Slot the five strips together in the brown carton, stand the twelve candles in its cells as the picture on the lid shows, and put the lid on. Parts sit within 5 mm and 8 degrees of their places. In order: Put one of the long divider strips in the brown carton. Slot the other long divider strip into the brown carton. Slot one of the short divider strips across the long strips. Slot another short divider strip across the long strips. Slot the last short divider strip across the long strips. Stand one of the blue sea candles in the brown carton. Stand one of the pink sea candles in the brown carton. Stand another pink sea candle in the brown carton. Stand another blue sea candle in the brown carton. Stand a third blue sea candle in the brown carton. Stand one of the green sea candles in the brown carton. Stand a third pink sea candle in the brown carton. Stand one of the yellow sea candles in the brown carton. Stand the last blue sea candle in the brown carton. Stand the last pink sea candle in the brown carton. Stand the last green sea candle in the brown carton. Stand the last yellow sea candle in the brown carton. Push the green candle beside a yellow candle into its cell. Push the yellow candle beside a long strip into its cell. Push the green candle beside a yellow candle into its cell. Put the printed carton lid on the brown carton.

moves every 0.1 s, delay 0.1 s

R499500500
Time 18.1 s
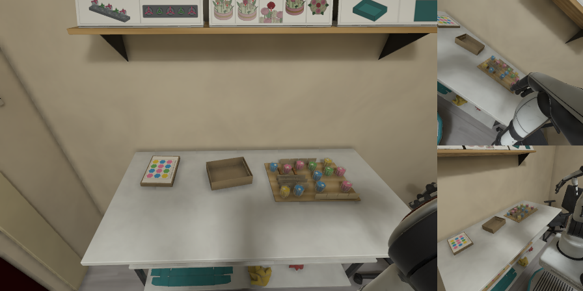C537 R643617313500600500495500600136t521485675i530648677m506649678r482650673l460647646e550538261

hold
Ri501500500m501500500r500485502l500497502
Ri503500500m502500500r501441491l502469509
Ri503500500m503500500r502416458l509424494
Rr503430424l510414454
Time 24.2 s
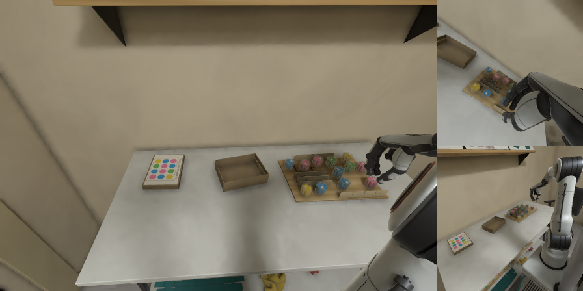C538 R632619369499600501496499600012t521550677i534583678m509584678r486557594l469556584e558540273

R489506552503500499500
R489507553
R489507552
R489508552503500500500
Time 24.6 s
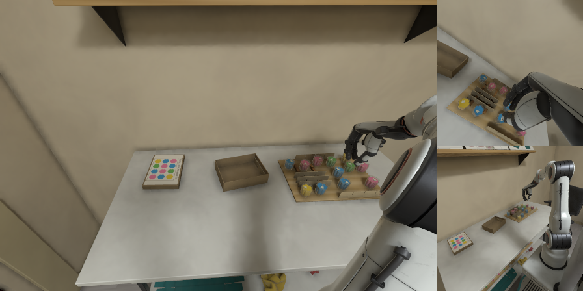C538 R628622392499600501496499600012t521550677i534583678m509584678r486557594l469556584e564544284

R489509552
R489511551
R489512550503501499500
R489514551
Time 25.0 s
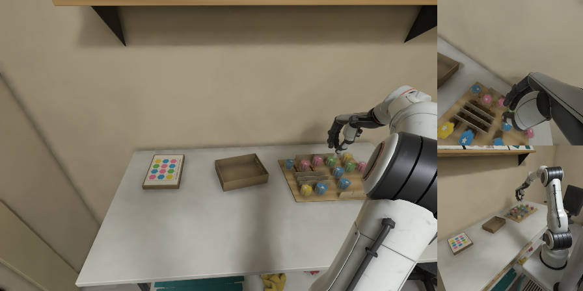C538 R624627415499600503496497600012t521550677i534583678m509584678r486557594l469556584e569552298

R490517549503500499500
R490520548
R491526546
R491531541
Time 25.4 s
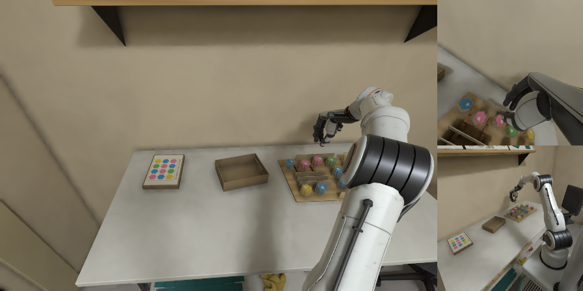C538 R620636436499600503496497600012t521550677i534583678m509584678r486557594l469556584e572564313

R493537530503501500500
R496541520
R498535509503500499500
R500524502
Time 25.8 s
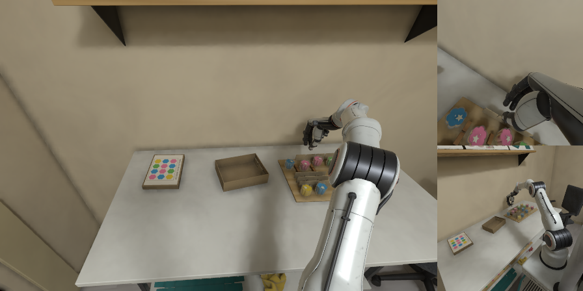C538 R617653446499600505497495600012t521550677i534583678m509584678r486557594l469556584e574573321

R500512499
hold
R500499499
hold
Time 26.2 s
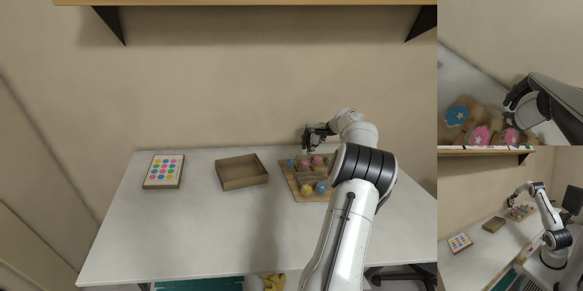C538 R618656446500600506497494600012t521550677i534583678m509584678r486557594l469556584e574573321

hold
hold
R499498498
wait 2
R500498499
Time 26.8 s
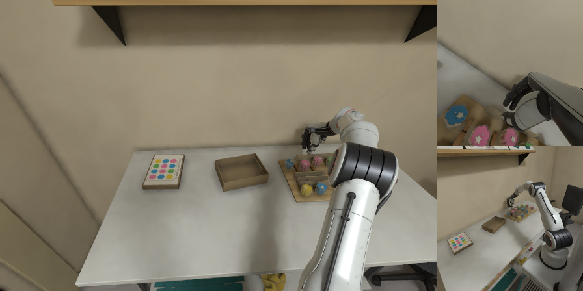C538 R617656446500600506497494600012t521550677i534583678m509584678r486557594l469556584e574573321

hold
hold
R502505498
R504510498
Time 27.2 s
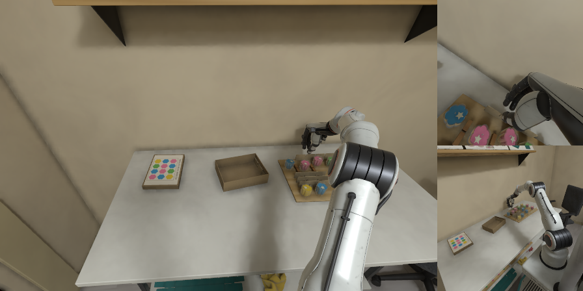C538 R618657446500600506497494600012t521550677i534583678m509584678r486557594l469556584e574573321

R503511498
R501509499
R499511499
R499512499
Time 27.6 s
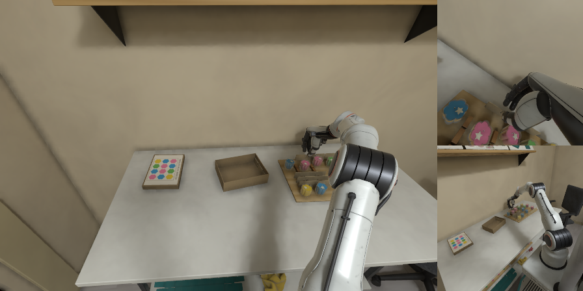C538 R619661446500600506497494600012t521550677i534583678m509584678r486557594l469556584e575574321

R499509499
R499504499
R499501499
hold
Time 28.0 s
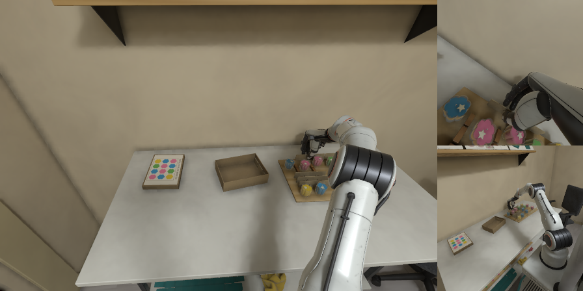C538 R619665445500600506497494600012t521550677i534583678m509584678r486557594l469556584e575575322

hold
R500498499
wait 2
R499500499t500506500i500495500m500494500
hold
Rt500506500i500495500m500494500
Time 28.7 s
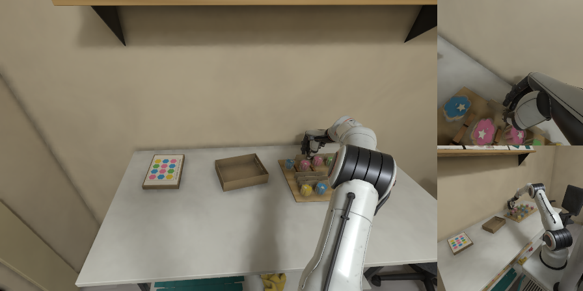C538 R619666445500600506497494600004t521554677i534580678m509579678r486557594l469556584e575575322

R500499499t500506500i500494500m500494500
hold
R500497499t500504498i499499499m500498498r500500499
R499489499t501508496i499499498m500498497r500500496l501500497
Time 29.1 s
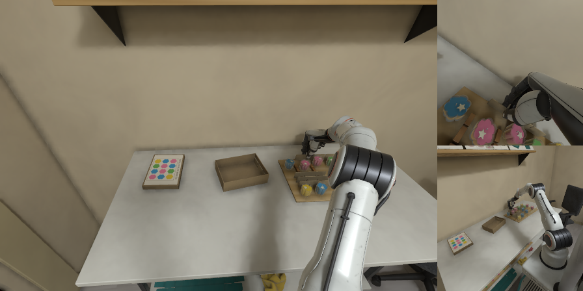C538 R619665445500600506497494600000t521556678i534576679m509576679r486557594l469556584e576575322

R499477499t501511496i498497498m500497497l501501496
R499467499t501509497r500500496
R496466498m500496498r500500496l501501496
R482471496r500500496
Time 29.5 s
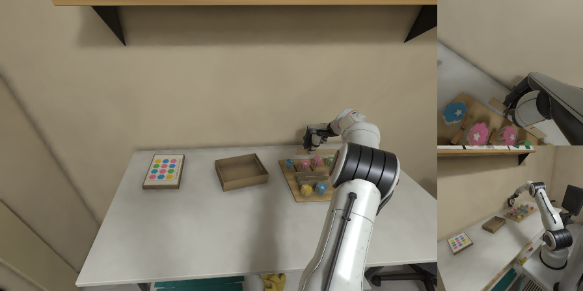C538 R618654445500600506497494600000t521558676i533577678m509576678r486557588l470557580e574572320

R467479493r500501496l500501497
R456486490r500501496l500501497
R450490489
R447492488r499501496l500501497
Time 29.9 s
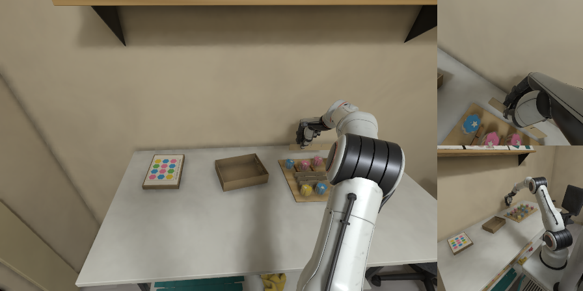C538 R601647442500600507497493600000t522558676i533577678m509576677r487558584l470558576e565561313

R448494488
R447495488r499501497l500501497
R447496488
R447497488r500502499
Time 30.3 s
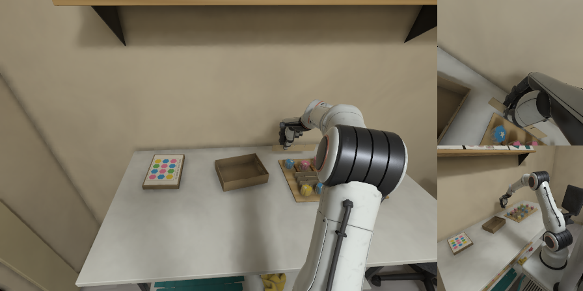C538 R578645437501600507497493600000t522558676i533577678m509576677r486559580l469559573e554552306

R447498488500499501500
R449499489
R449499489
R448499488
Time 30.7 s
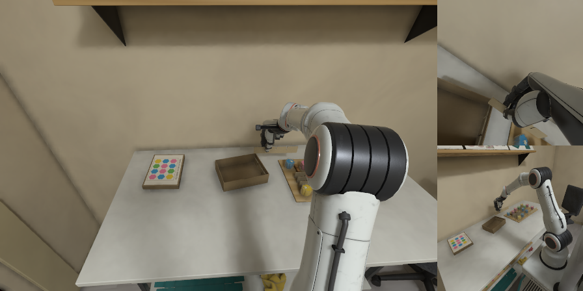C538 R555645433500600507496493600000t521558676i533577678m509576677r486560580l469559572e546547299

R448500488499499500500
R448502488
R449503489
R449504489
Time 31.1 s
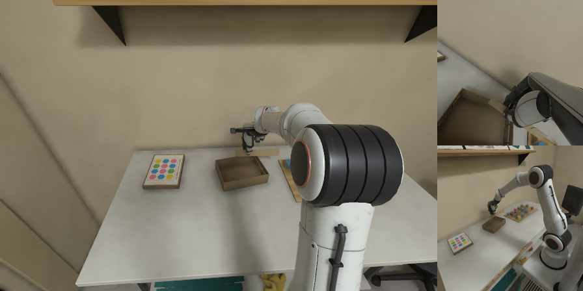C538 R532646428501600507496494600000t522558676i533577678m509576677r486560580l469559572e540545295

R453505489
R466508492499499502500
R480510495
R492507497500500501500
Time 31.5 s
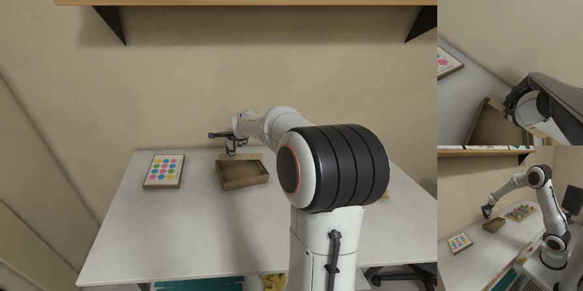C538 R517649425500600506495494600000t522558676i533577678m509576677r486560580l469559572e536545294

hold
R501499499
hold
hold
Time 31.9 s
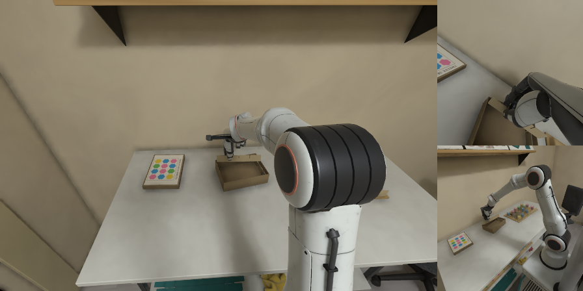C538 R516650425500600506495494600000t521558676i533577678m509576677r486560580l469559572e535545294

hold
R501498499
hold
hold
R501499499
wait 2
R503502499501496501500
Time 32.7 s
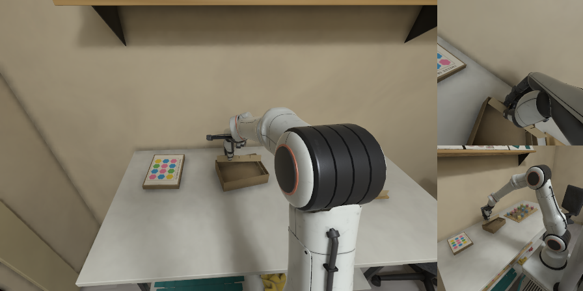C538 R517650425499600506495494600000t521558676i533577678m509576677r486560580l469559572e536545294

R506505499501492502500
R506505499
R503504499501498501500
R501504499
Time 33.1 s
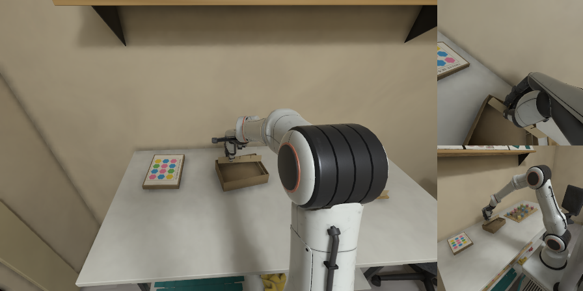C538 R518652425497600507488493599000t521558676i533577678m509576677r486560580l469559572e537545295

R501506498
R501507497500496500500
R501507496500491500500
R503507494499490502500
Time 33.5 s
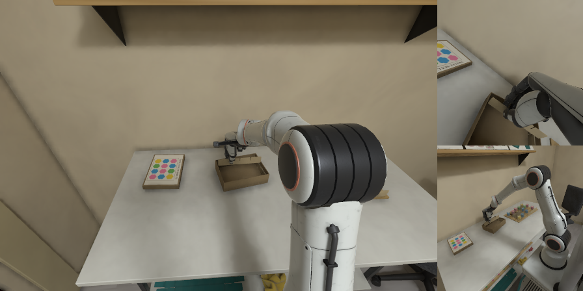C538 R518656424497600507481493598000t521558676i533577678m509576677r486560580l469559572e538546296

R504506494499492504500
R503504497500495504500
R501502499500498503500
R501500500500498502500t500508497i500496498r499501499
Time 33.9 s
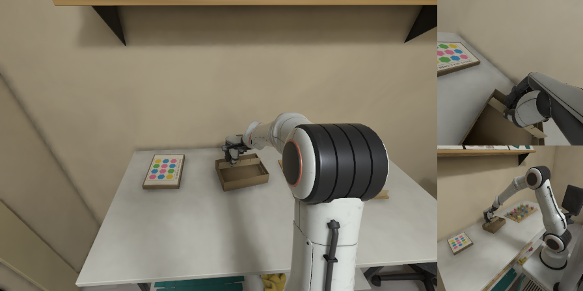C538 R519658422492600506473492596000t522558676i533577678m509576677r486560580l469559572e539546298

R501499500500498501500
R500499500499497501500
R500500501
R501501500500500500500
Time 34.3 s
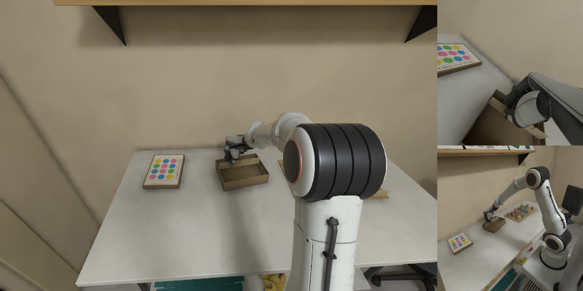C538 R519658423491599505470493595000t522558676i534577677m509576677r485561579l469559572e540547299

R500502498500502500500
R500501498
hold
hold
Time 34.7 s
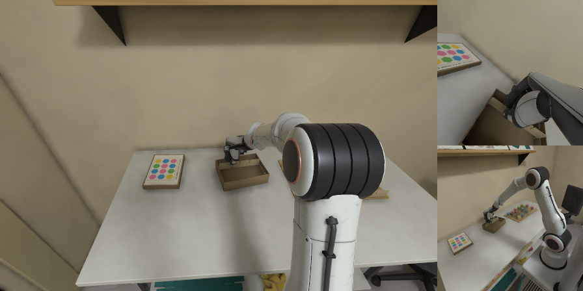C538 R519659423491599505472493596000t521558676i534577677m509576677r485561579l469559572e540547299

hold
R500500500501501498500
R499502501501501497500
R499502500501500497500
R500501499501500498500
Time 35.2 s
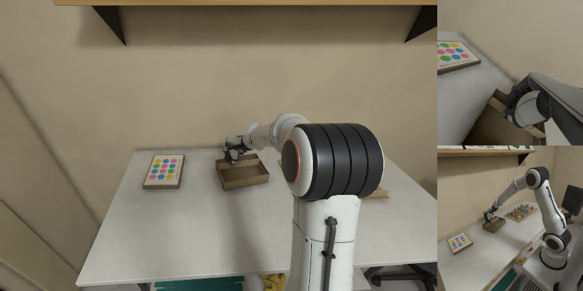C538 R519660423493600506472493596000t521558676i534577677m509576677r485561579l469559572e539547299

R500500498
R501500497500499500500
R501500496500498500500
R501500497500498499500
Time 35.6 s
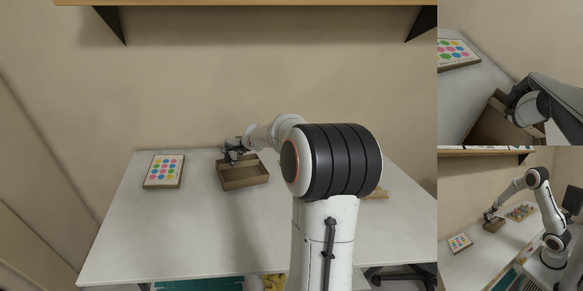C538 R519660423495600506471493595000t521558676i534577677m509576677r485561579l469559572e539547299

R500500499
R499500501500501499500
hold
R500499500501501500500
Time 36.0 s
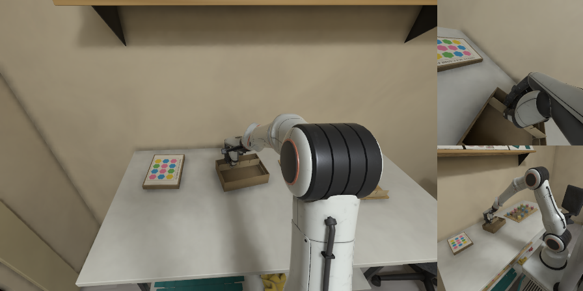C538 R518661423496600506471493595000t521558676i534577677m509576677r485561579l469559572e539547299

hold
hold
R500504498501500499500
R499508498502500498500
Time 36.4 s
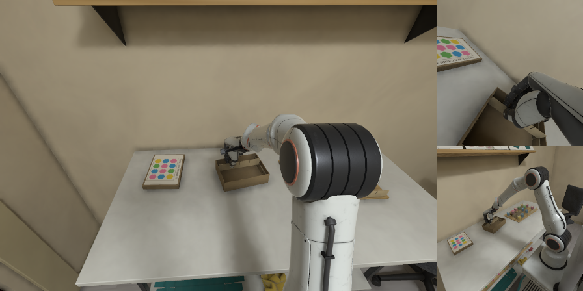C538 R519660423496600507471492595000t521558676i534577677m509576677r485561579l469559572e539547299

R499511498502500498500
R500511499
R501509499
R501505499
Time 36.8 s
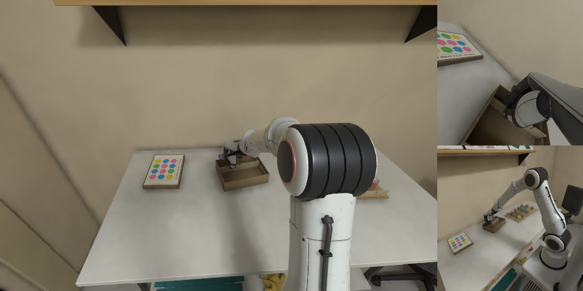C538 R518666423498600509471491595000t521558676i534577677m509576677r485561579l469559572e538548301

hold
hold
hold
R500500499t500504499i499498500m500498500
Rt499500500i500499500m500499500l500500501
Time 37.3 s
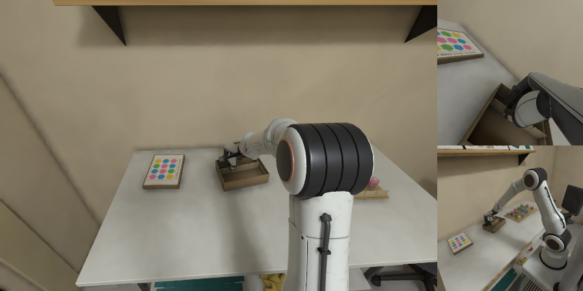C538 R518667423498600509471491595000t521558676i534577677m509576677r485561579l469559572e538548301

R501500498t500499500i500501500m500501500l500500501
R502498497t500499500i500502500m500502500l501500500
R502489497t500498500i500503500m500503500l501500500
R501478498t500497500i500503500m500503500
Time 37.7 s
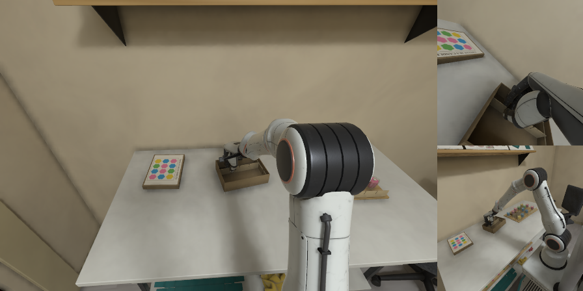C538 R519667422498600509471491595001t521556676i534579678m509578678r485561579l469559572e538547300

R505473498t500496500i500503500m500504500r500499501l500499501
R512476496t500496500r501496504l501497504
R527481492499501500500r501497509l502496506
R541486488499502500500t500498500i500501500m500501500r500498509l501498507
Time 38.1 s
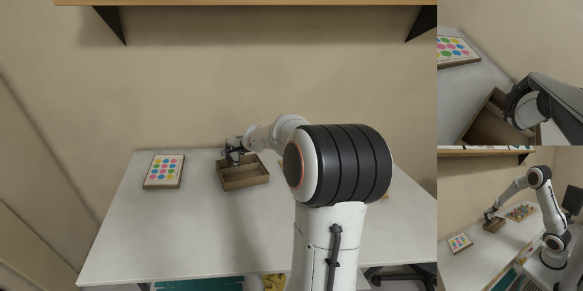C538 R522656421498600509471491595010t521551676i534582678m509582678r486558582l469557575e540544294

R550491486500503500500r500500504
R552494486500503500500r500500503l500500502
R553495485499503500500r500500503l501500502
R553496485l501500502
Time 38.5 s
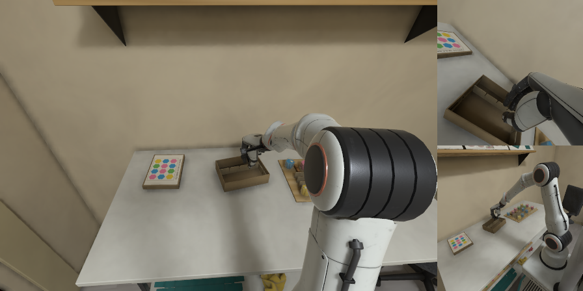C538 R544652415499600510475490596011t521550676i534583678m509583678r486557590l469556581e545542288

R553497485499502500500r500500503l501500503
R554497485499503499500
R553498485499503499500r500500502l500500502
R553498485499503499500
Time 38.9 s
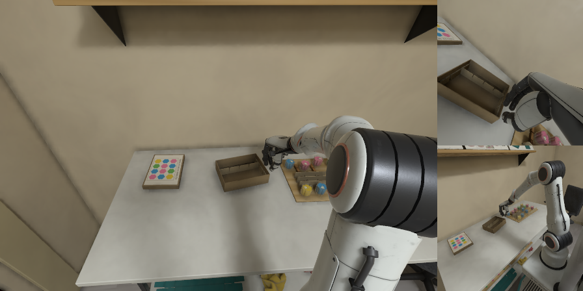C538 R567651409499600509479491597011t521550676i534583678m509583678r486557593l470556584e550542285

R553499485499503500500
R552499485499503500500
R551499486498503499500
R552499486499503499500
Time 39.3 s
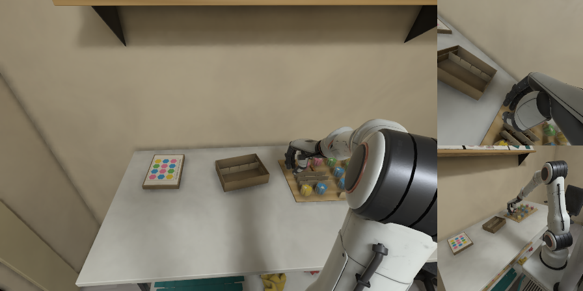C538 R590651402498600508483491598011t521550676i534583678m509583678r486557594l470556585e556543286

R551500486499503499500
R553501485499504499500
R552501485499503500500
R552501485499503500500
